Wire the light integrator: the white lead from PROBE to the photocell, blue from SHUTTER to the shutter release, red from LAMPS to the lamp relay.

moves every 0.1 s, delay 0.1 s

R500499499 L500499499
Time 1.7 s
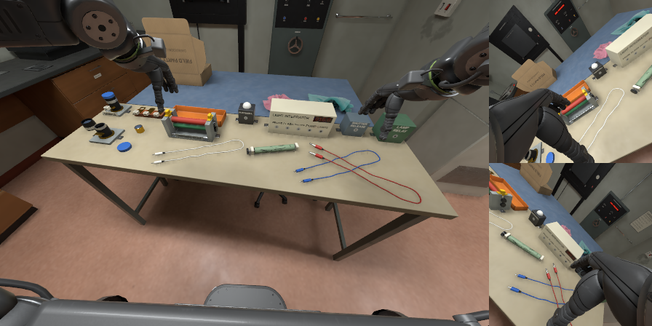C548 R576556334500600500505500600081t513490603i518589604m503590605r489590602l476588586e614508246 L451550354500600500495500400080t513510603i518411604m503410605r489410602l476412586e399502274

L500499499 B501502500
B504509500
B507518500
B511528501
B515537501
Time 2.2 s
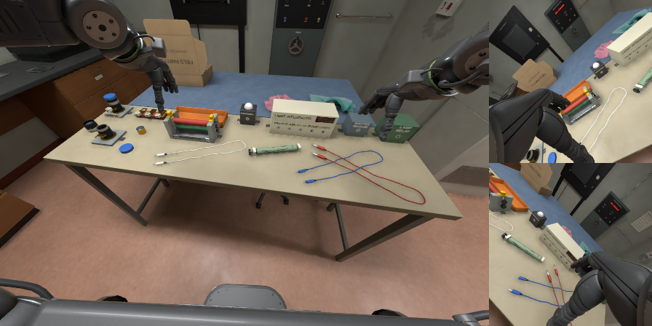C547 R576556335499600500505500600081t513490603i518589604m503590605r489590602l476588586e612508247 L451550355500600500495500400080t513510603i518411604m503410605r489410602l476412586e397502275

B519544501
B521551501
B523556502
B525561501
R498499498 B526564501
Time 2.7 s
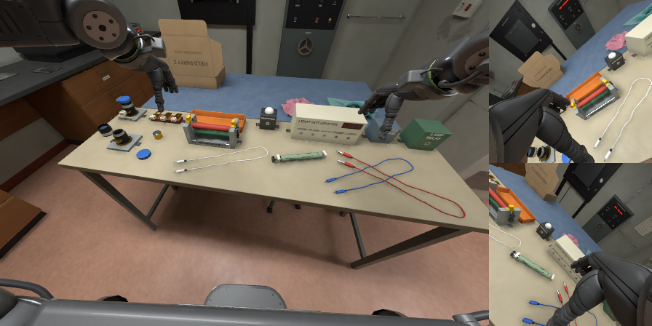C548 R576556335500600500505500600081t513490603i518589604m503590605r489590602l476588586e617508245 L451550355500600500495500400080t513510603i518411604m503410605r489410602l476412586e401502273

B527566502
B527566502
B527566502
B526564501
B524560501
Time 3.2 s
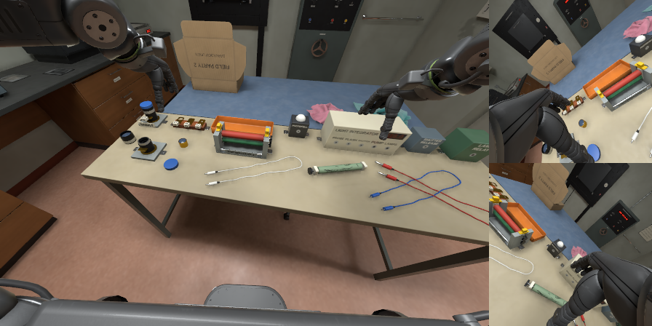C548 R576556334500600500505500600081t513490603i518589604m503590605r489590602l476588586e618508244 L451550354500600500495500400080t513510603i518411604m503410605r489410602l476412586e402502273

B522554501
B520548501
B517542501
B514534501
L502499498 B510525501
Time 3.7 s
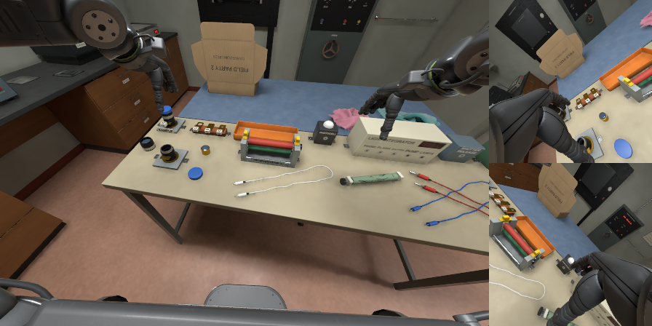C548 R576556334500600500505500600081t513490603i518589604m503590605r489590602l476588586e617508244 L451550354501600500495500400080t513510603i518411604m503410605r489410602l476412586e401502273

B507515501
B503507500
hold
hold
hold
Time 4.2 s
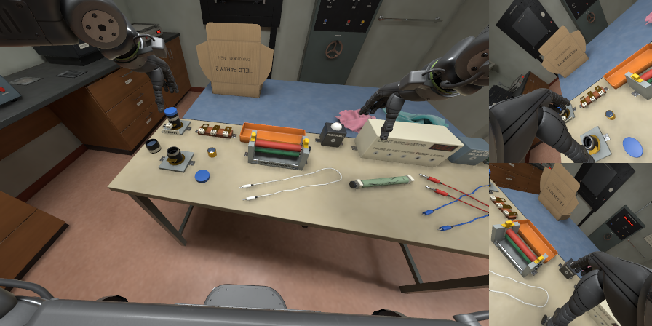C548 R576556334500600500505500600081t513490603i518589604m503590605r489590602l476588586e614508246 L451550354500600500495500400080t513510603i518411604m503410605r489410602l476412586e399502274

hold
hold
hold
Ri501500500r500493501l500499501
Rm501500500r500468497l501483506
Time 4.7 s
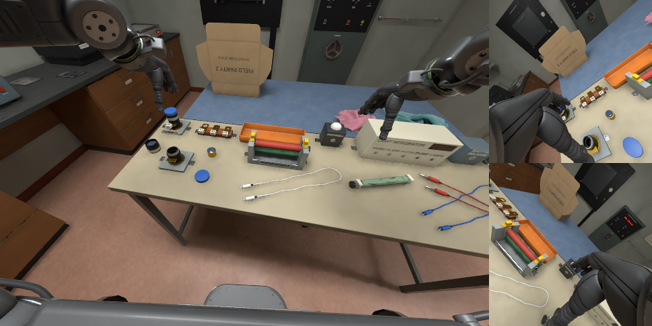C548 R576556334500600500505500600081t513490603i518589604m503590605r489590602l476588586e614508246 L451550354500600500495500400080t513510603i518411604m503410605r489410602l476412586e399502274

Ri502500500m502500500r501447475l505456499
Rr502455458l506448476
Rr501477462l504465460
Rr501496479l501488469
Rr500499494l500501486
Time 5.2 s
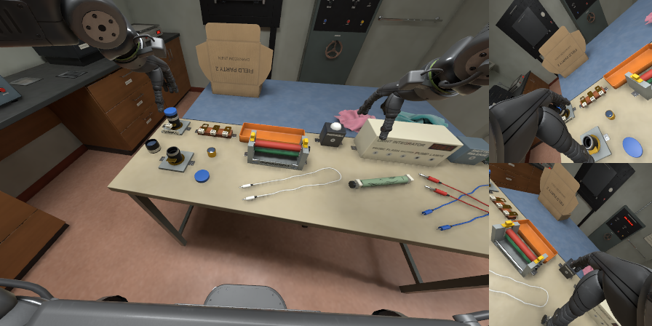C548 R576556334500600500505500600081t513490603i520589604m505590605r491534562l482532559e614508246 L451550354500600500495500400080t513510603i518411604m503410605r489410602l476412586e399502274

Rr500500498l500500495
Rr500500496l501500497
R499499498500502504500r501500498
R499498497501505509500r500500498e503503495
R498497495501510518500e506506489
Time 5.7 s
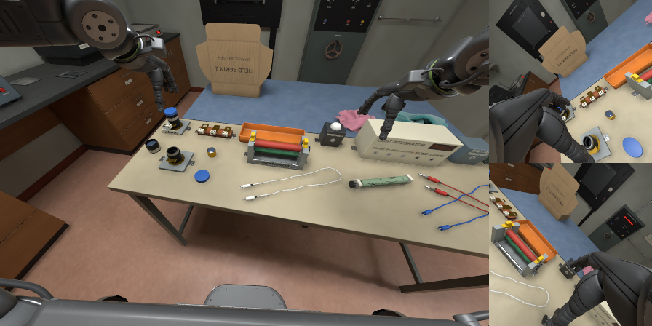C548 R576556334499600500505500600081t513489603i520589604m505590605r492533557l482533551e614508246 L451550354500600500495500400080t513510603i518411604m503410605r489410602l476412586e399502274

R497494493501514527500e508509484
R495491493501519537500e511514479
R493486494501523546500e513518476
R492480495500527556500e515524474
R492473497498530566500e517531474
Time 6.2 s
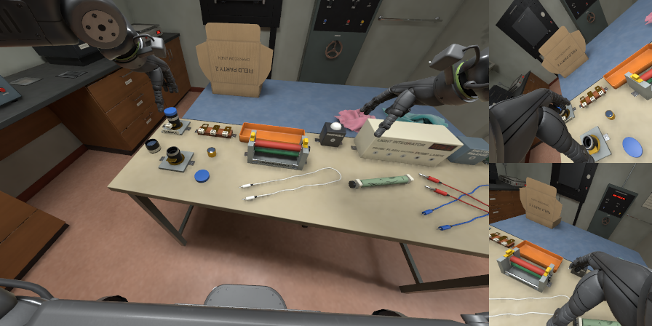C548 R573553333457590507527506596081t513489603i520589604m505590605r491533556l482533551e618512239 L451550354500600500495500400080t513510603i518411604m503410605r489410602l476412586e399502275

R493466500496531575500e518539476
R496459504492531584500e518545480
R500455507488529591500
R506453511483526598500
R511456516477521604500
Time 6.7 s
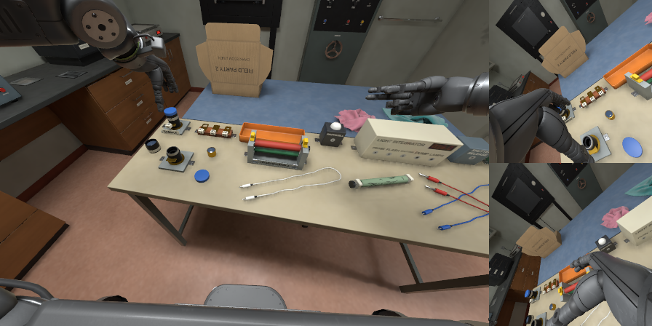C548 R570535335407509535534552578081t513489603i520589604m505590605r491533556l482533551e624527230 L451550354500600500495500400080t513510603i518411604m503410605r489410602l476412586e398502275

R514464521471516607500e511554516
R512477527465510608500e509552527
R504491533460503607500e504547538
R490507537454498604500e499536547 Le501499501
R475522539447494600500e496525554
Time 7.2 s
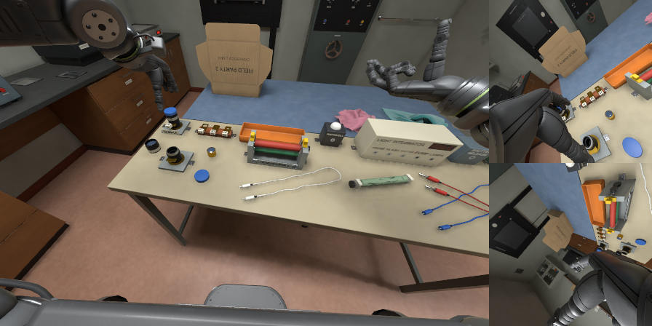C548 R576522346474430567444567548081t513489603i520589604m505590605r491533556l482533551e628547235 L451550354500600500495500400080t513510603i518411604m503410605r489410602l476412586e398502275

R456535537440491596500e491511558 Le500500501
R439547530433490591500e487497561 Le500501501
R428554519430493582500e484484558 Le500502501
R425556506428498573500e481472553
R429557493427504563500e478463548
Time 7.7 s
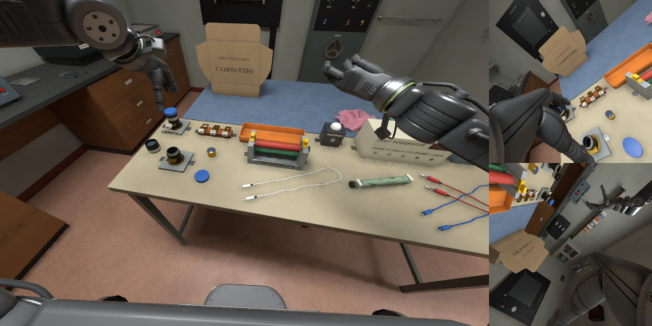C548 R559539360517508598404480518081t513489603i520589604m505590605r491533556l482533551e625552257 L451550354500600500495500400080t513510603i518411604m503410605r489410602l476412586e398502274

R438555481429512553500e478458540
R451551473433519543500e477453532
R466545469439526533500e477451524
R480538468446530524500e477451517
R492531469454533517500e479454510
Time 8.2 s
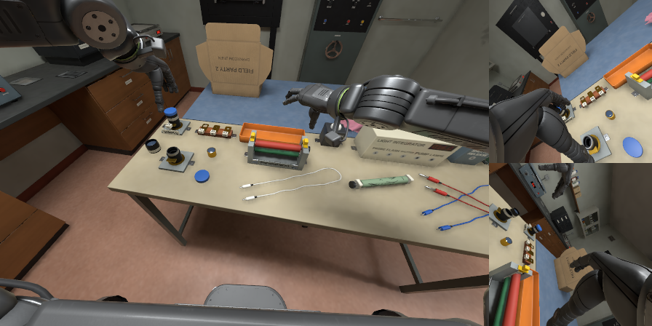C548 R538563352498587550438460567081t513489603i520589604m505590605r491533556l482533551e617537273 L451550354500600500495500400080t513510603i518411604m503410605r489410602l476412586e399502274

R501524471462533511500e480458506
R506519474469531507500e483464502
R509513479476527504500e485470500
R509509484483522502500e488477499
R507505489489515501500e491484499
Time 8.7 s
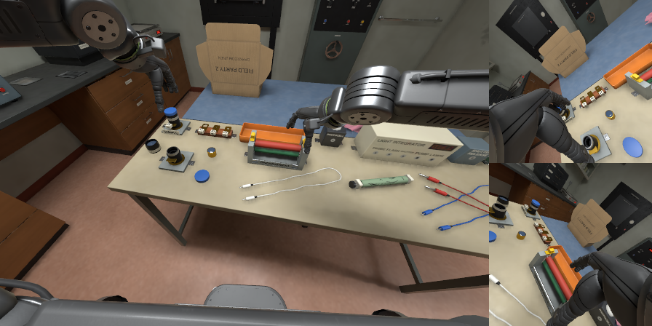C548 R538572340495600506477493597081t513489603i520589604m505590605r491533556l482533551e610521275 L451550354500600500495500400080t513510603i518411604m503410605r489410602l476412586e399502274

hold
hold
R501499498499501500500
hold
R500499499
hold
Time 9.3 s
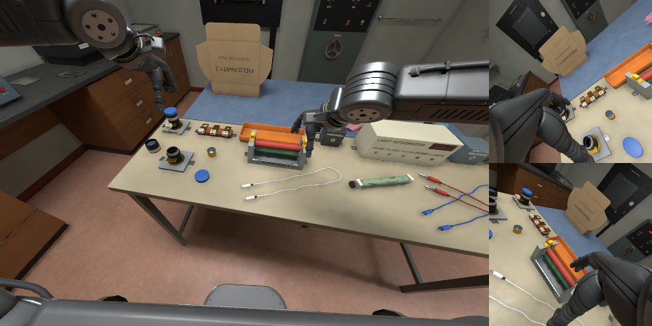C548 R539573338495600499487500599081t513489603i520589604m505590605r491533556l482533551e608517274 L451550354500600500495500400080t513510603i518411604m503410605r489410602l476412586e399502274

hold
hold
hold
R500499498
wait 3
R493509499t500502501i500496501m500498500 L500499499500501500500
R484519499t500507501i500490501m500493500 L500499499500503500500
R472533500501498500500t500511501i500486501m500488500 L500499499501506499500
R463543501501496500500t500512501i500488500m500488500 L499500499501509499500
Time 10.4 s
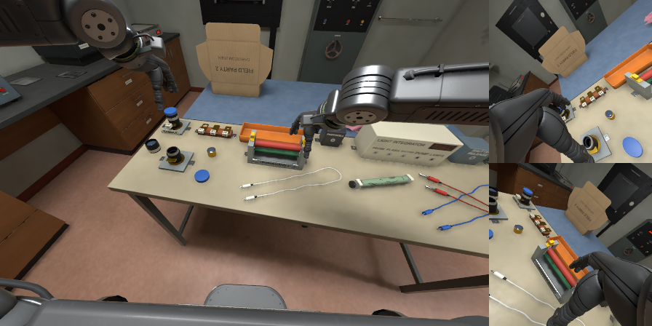C548 R538574338495600499487500599081t513491604i520586605m505588605r491533556l482533551e607517276 L451550354500600500495500400080t513510603i518411604m503410605r489410602l476412586e398502274

R456551501501495500500t500512500i500489500m500488500e466513543 L499500498502512499500
R453556501501494500500t500512500i500489500m500488500e462518545 L499500498502515499500
R454557500501494501500t500511500i500489500m500488500e460524544 L500500498502517498500
R456556500501495501500t500512500i500489500m500488500 L500499499502518498500
R461551499501496501500t500510500i500494500m500490500 L500499499502518498500
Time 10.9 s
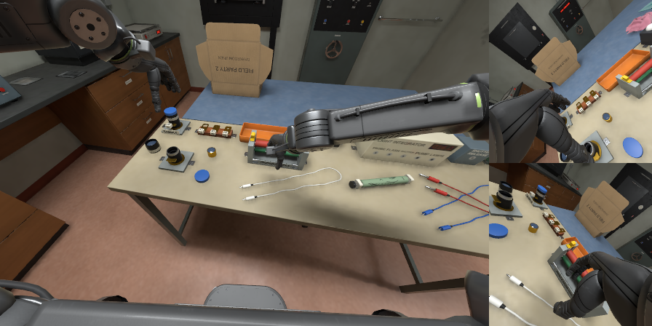C548 R522595339495600500481499598043t513510605i520565606m505568605r491533556l482533551e595522292 L451550354502600502478502402080t513510603i518411604m503410605r489410602l476412586e395506274

R467545499t500505500i500496500m500495500 L500499499502518498500
R475538498t500504500i500498500m500497500 L500500498502518498500
R483530498t500503499i500497499m500498499r500500499l500500499e481521515 L500499498502518498500
R490519498t501512497i499493498m500493498r500500498l500500498 L501499498502518498500
R496510498t500501500i501500500m500499500r500500499l500500499 L501499498502517498500
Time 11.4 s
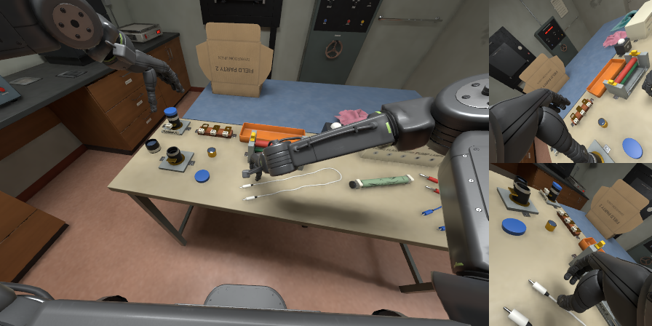C548 R509612339495600500478499597024t513520605i520557605m505558605r491533556l482533550e583533303 L451550354505600504455506411080t513510603i518411604m503410605r489410602l476412586e390512274

Ri500502501l500500501 L501499498502516498500
Rm500503501l500500501 L501499499501514499500
L500499499501510499500
L501499499501507500500
hold
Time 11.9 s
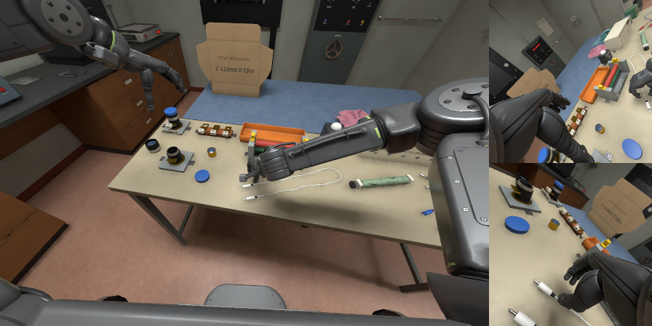C548 R508615339495600500478499597022t513522605i520557606m505557605r491533555l482533550e581535304 L451550354508600504438508422080t513510603i518411604m503410605r489410602l476412586e388517275

L501499499500502500500
hold
hold
hold
L501500498
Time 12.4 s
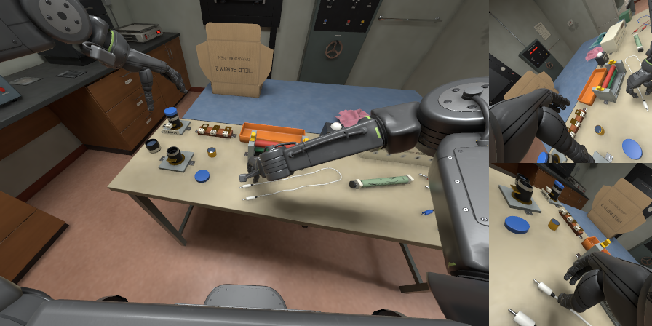C548 R508615339495600500478499597023t513522605i520557606m505557605r491533555l482533550e582535304 L451550354508600504435509425080t513510603i518411604m503410605r489410602l476412586e388517276

hold
hold
R502499499
hold
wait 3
R497508498
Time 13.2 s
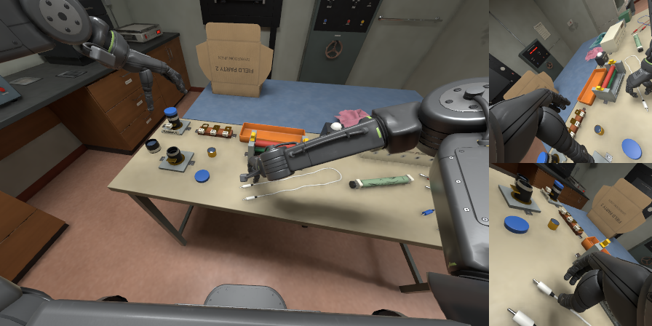C548 R508615339495600500478499597023t513522605i520557606m505557605r491533555l482533550e582535304 L451550354508600504435509425080t513510603i518411604m503410605r489410602l476412586e388517276

R494516496501501500500
R493523495 L501499499
R493525496
R496523497
R498519497
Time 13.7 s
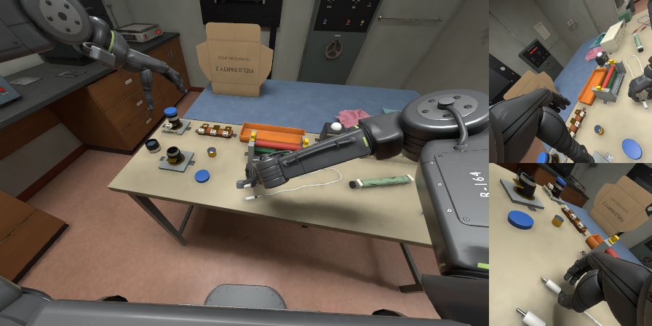C548 R506622338495600501479498598023t513522605i520557606m505557605r491533555l482533550e579540306 L451550354508600504435509425080t513510603i518411604m503410605r489410602l476412586e388517276

R500512498e497508502
Re498503501
hold
hold
R501500499
hold
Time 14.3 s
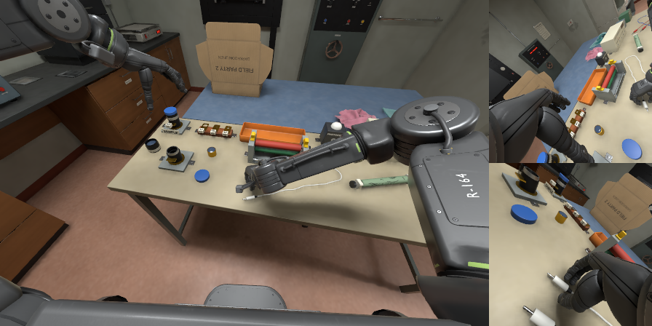C548 R506625338495600501479498598023t513522605i520557606m505557605r491533555l482533550e578543307 L451550354508600504435509425080t513510603i518411604m503410605r489410602l476412586e388517276

hold
R501501499500502500500
R501502499500503500500t500504500i500496500m500497500
Rt500506500i500494500m500495500
Ri500494500m500495500
Rt500506500i500494500m500495500
Rt500506500i500494500m500495500
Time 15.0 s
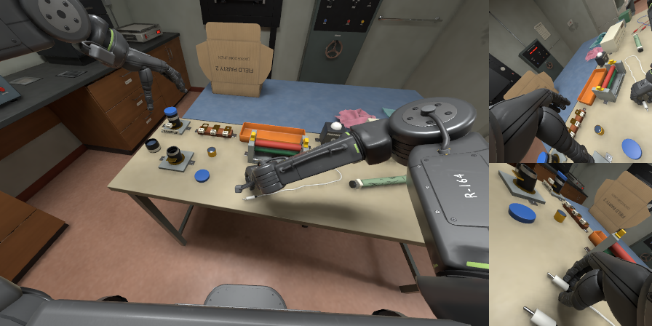C548 R506626338495600501481498598015t513525605i520552606m505553605r491533555l482533550e578544307 L451550354508600504435509425080t513510603i518411604m503410605r489410602l476412586e388517276

Rt500506500i500493500m500495500
Rt500502499i500498499m500495500
Rm500495500
Rt500505499i500496499m500499500
Rt500512497i499493498m500499498l500500499
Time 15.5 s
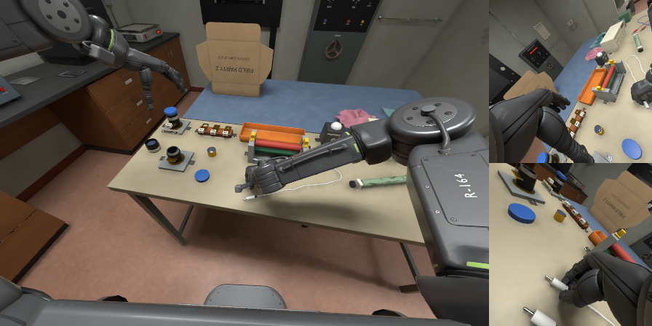C548 R506626338495600501481498598008t513526605i520548606m505546606r491533555l482533550e578544307 L451550354508600504435509425080t513510603i518411604m503410605r489410602l476412586e388517276

Rt501518495i498490497m500497497r500500498l501500498
Rt502520493i497489496m499494496
R501499499m499493497r500500497l501501498
R506490497l501500498
R513478495499501500500r500500498
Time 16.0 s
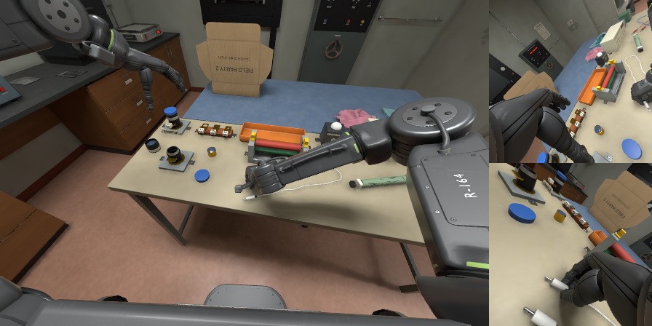C548 R506626338495600501481498598006t512528605i520547606m505547605r491533554l482533548e578544307 L451550354508600504435509425080t513510603i518411604m503410605r489410602l476412586e388517276

R531466491497504500500r500500498l500500498e528471484
R548461488493509499500e540463475
R558465489487517498500r500500498l500500498
R560473492482525498500
R556479496479530499500r500501498l500501498
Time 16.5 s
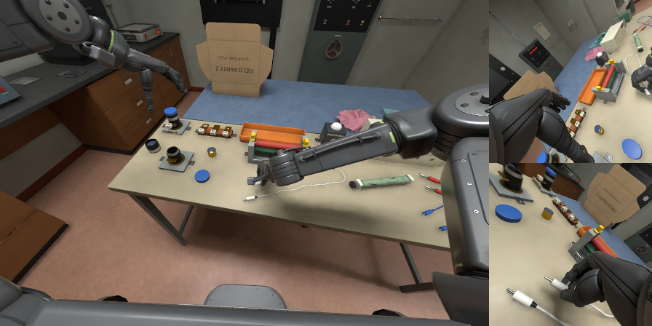C548 R518615335495600496489504599005t512529605i520547606m505547605r492533550l482533545e588534301 L451550354508600504435509425080t513510603i518411604m503410605r489410602l476412586e388517276

R553484499478533500500
R551486501478534502500e524492480
R552488502479535504500e524496480
R553488503480535506500r500501499l500501499e525500479
R553489504481535507500e526504478
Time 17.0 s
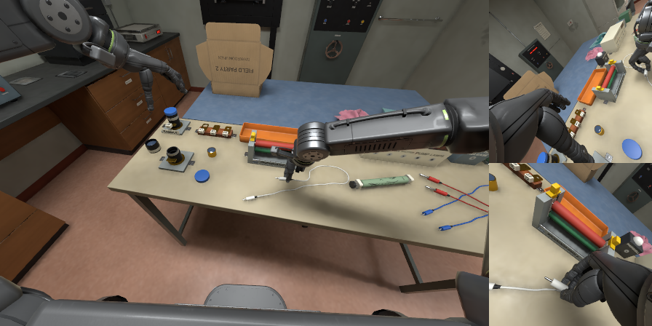C548 R538609334486595471530531590005t512529605i520547606m505547605r492534548l482534543e599529291 L451550354508600504435509425080t513510603i518411604m503410605r489410602l476412586e388517276

R554490505485536508500e525506477
R556490506488537507500
R559490507493538505500r500501499
R561489509496538502500
R564489512498535500500
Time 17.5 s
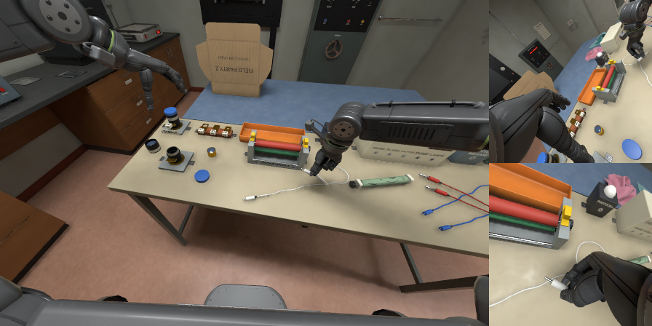C548 R559604336461586466563552558005t512529605i520547606m505547605r492535547l482535543e610531281 L451550354508600504435509425080t513510603i518411604m503410605r489410602l476412586e388517276

R566490516498529499500e513503483
R561491518499519499500e508503490
R551492518e503501496
R534494513500504499500
hold
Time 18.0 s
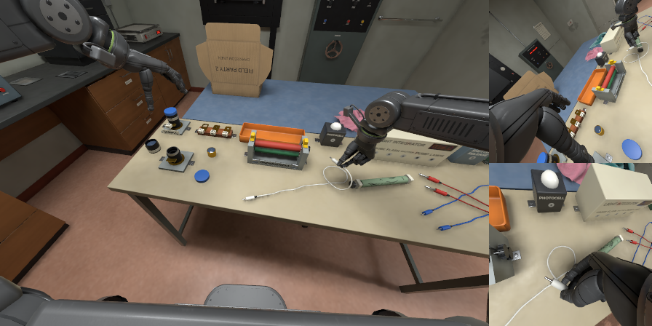C548 R583601342450584480579554530005t512529605i520547606m505547605r492536547l482535542e615533275 L451550354508600504435509425080t513510603i518411604m503410605r489410602l476412586e387517276

hold
hold
hold
hold
hold
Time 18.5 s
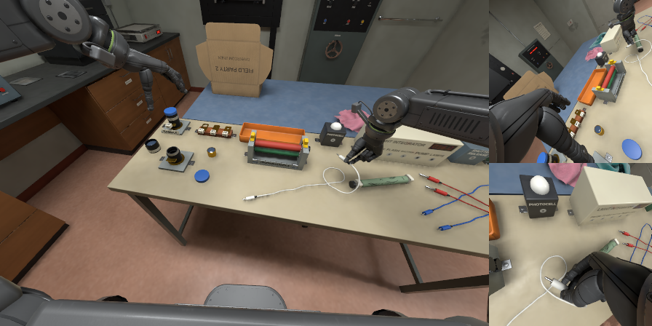C548 R587600344450585481579553529005t512529605i520547606m505547605r492536547l482535542e615533274 L451550354508600504435509425080t513510603i518411604m503410605r489410602l476412586e388517276

R499500499
hold
hold
B502496497
B507485489
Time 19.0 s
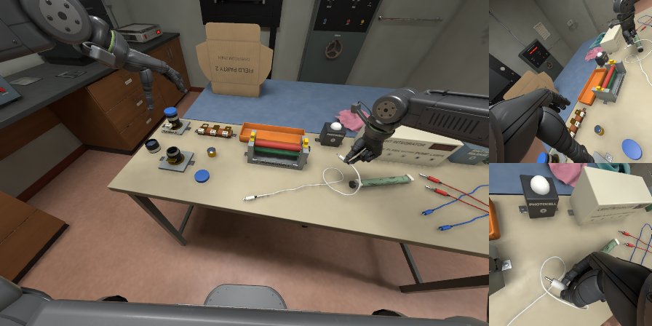C548 R587600344451585481580553530005t512529605i520547606m505547605r492536547l482535542e615533275 L451550354508600504435509425080t513510603i518411604m503410605r489410602l476412586e388517276

B515471478
B521459469
B524452464
B523452464
B519460469
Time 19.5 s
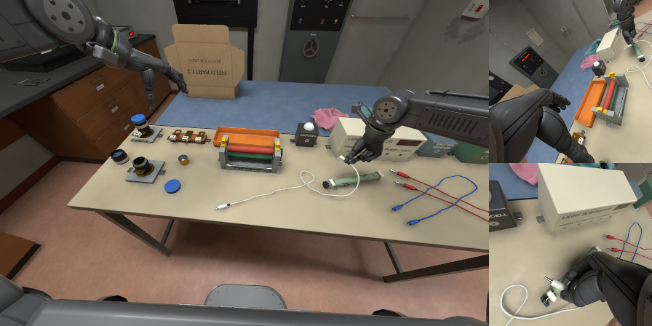C548 R588601344450585481579553529005t512529605i520547606m505547605r492536547l482535542e611533274 L452550354508600504435508425080t513510603i518411604m503410605r489410602l476412586e385517273

B513473478
B506488490
hold
hold
hold
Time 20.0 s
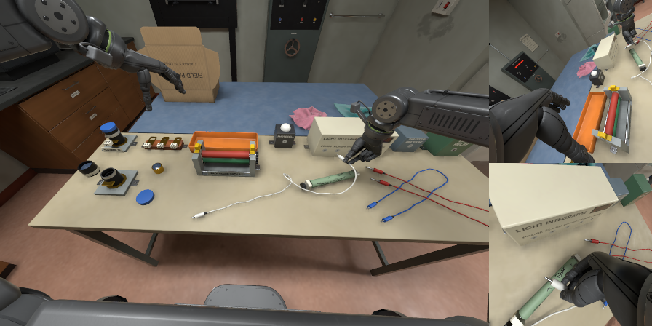C548 R586600344451585481580553530005t512529605i520547606m505547605r492536547l482535542e615533274 L450550354508600504435509425080t513510603i518411604m503410605r489410602l476412586e387518275

hold
hold
hold
hold
hold
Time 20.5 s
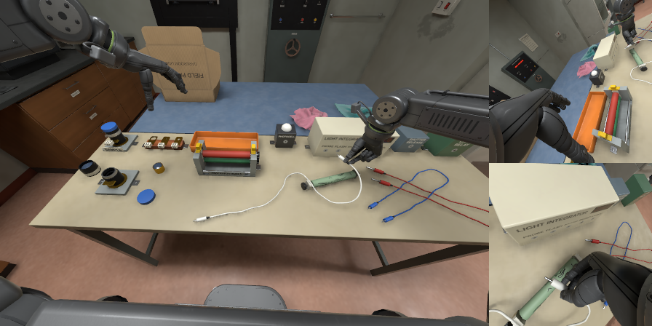C548 R587600344450585481579553530005t512529605i520547606m505547605r492536547l482535542e615533275 L451550354508600504435508425080t513510603i518411604m503410605r489410602l476412586e387517276

hold
hold
hold
hold
R499506499500505500500
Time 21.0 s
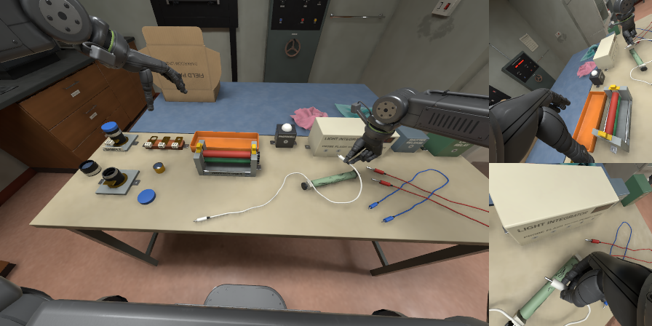C548 R587600344451585481580553530005t512529605i520547606m505547605r492536547l482535542e615533275 L451550354508600504435509425080t513510603i518411604m503410605r489410602l476412586e387517276

R499513500499510500500
R499519501498518501500
R500521501498524502500
R500522501498528502500
R499521501498529502500
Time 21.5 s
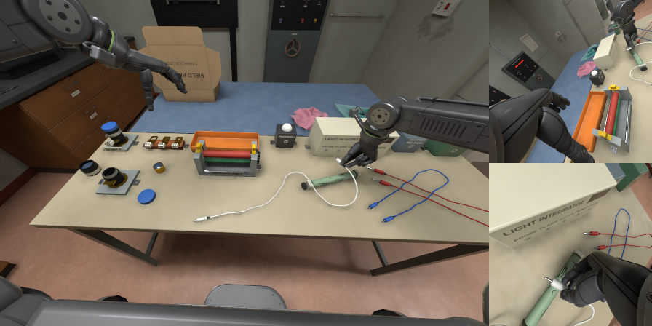C548 R587606345447584489583554513005t512529605i520547606m505547605r492536547l482535542e615535276 L451550354508600504435509425080t513510603i518411604m503410605r489410602l476412586e388517276

R499520502498527502500
R499518503499524502500e494506511
R499516507499517502500e492504512
R499514510500512501500
R500510509
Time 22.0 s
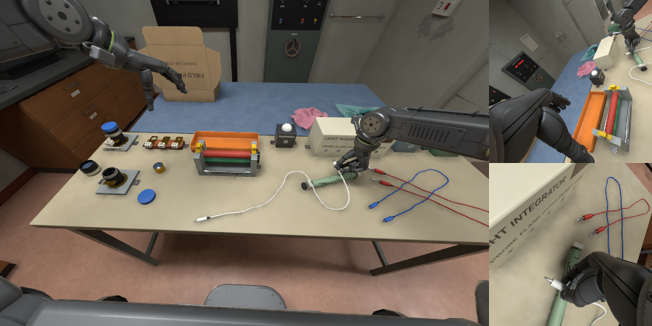C548 R586613347443582506581557484005t512529605i520547606m505547605r492536547l482535542e613537279 L451550354508600504435509425080t513510603i518411604m503410605r489410602l476412586e388517276

hold
hold
hold
hold
R500502507
R500505516
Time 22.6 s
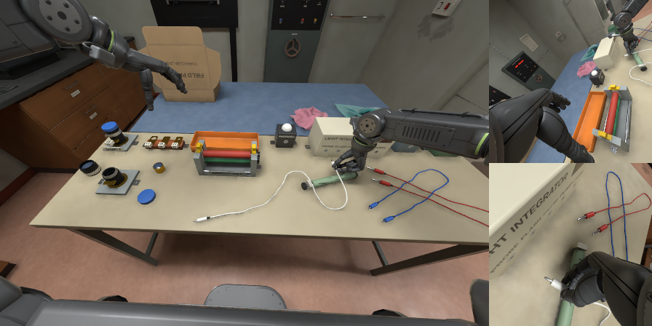C548 R586615349444582508580557481005t512529605i520547606m505547605r492536547l482535542e612538282 L451550354508600504435509425080t513510603i518411604m503410605r489410602l476412586e388517276

R501507524501499500500
R501507528
R501505528
R501502526
R501500521
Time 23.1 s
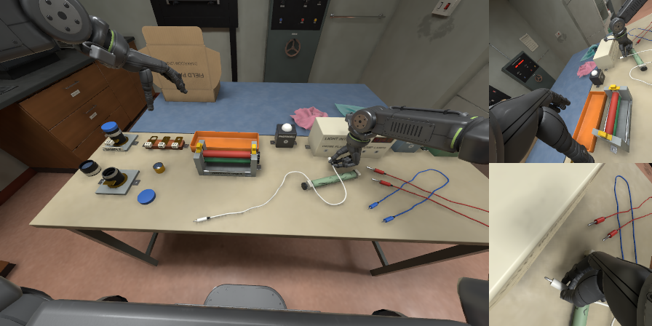C548 R587618358443582508580557482005t512529605i520547606m505547605r492536547l482535542e606541288 L451550354508600504435509425080t513510603i518411604m503410605r489410602l476412586e388517276

R500499516
R500500512
R500499510
R500499507
hold
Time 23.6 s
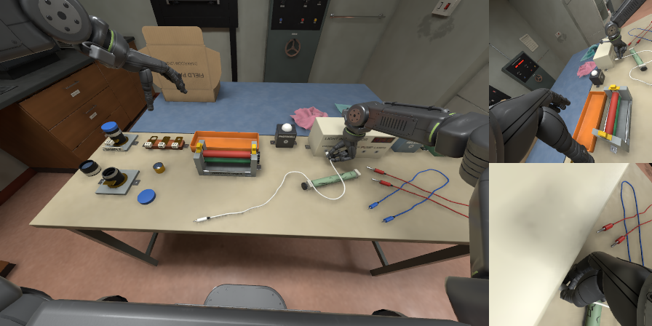C548 R587618365443582508580557482005t511529605i520547606m505547605r492536547l482535542e601544293 L451550354508600504435509425080t513510603i518411604m503410605r489410602l476412586e388517276

hold
hold
hold
R499499503t504520492i498488495m500492496
R499499505t504521492
R499498507
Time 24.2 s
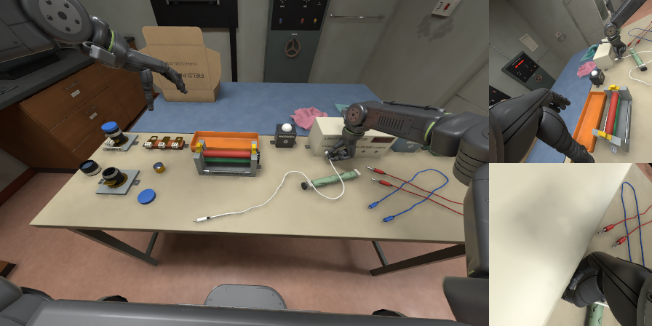C548 R587618366444582508580557482005t510529605i520546606m505547605r492536547l482535542e600545295 L451550354508600504435509425080t513510603i518411604m503410605r489410602l476412586e388517276

R498498508
R498498509
R498498509
hold
R498498507
